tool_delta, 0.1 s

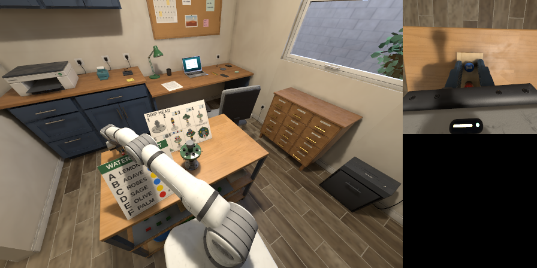R -545 710 609, -17 95 25, 82 0 57, 28. Base. Camera 743, 0 68 73, 100 0 0

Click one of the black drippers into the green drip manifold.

R500500500500500500484 B500500500
